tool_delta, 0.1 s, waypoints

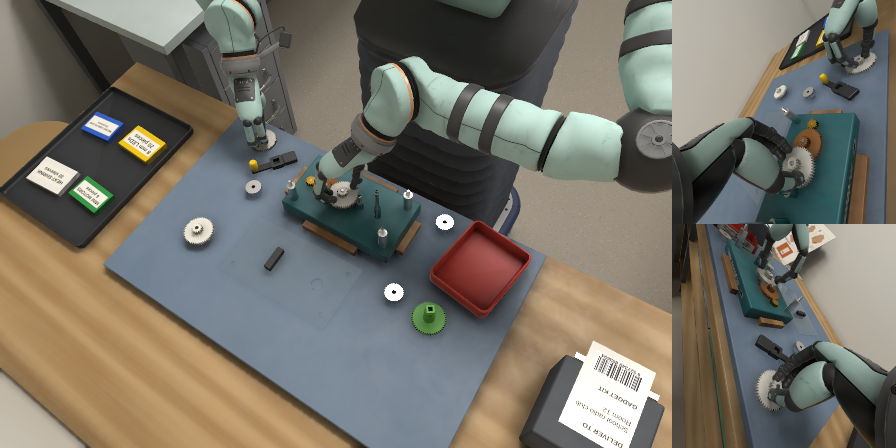R -203 703 597, 0 100 0, 1 0 -100, 7, tips 13 29 104, 19 49 105, 3 49 104. L -55 666 446, 0 100 0, 92 0 38, 26, tips 13 -20 105, 18 -59 105, 4 -58 105. Base. Camera 1558, -8 86 50, 100 10 0

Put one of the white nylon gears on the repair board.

R500500500500500499493t501505499i499497499m500499500 L500501500500500500489t500492500i500507500m500508500 B500500500
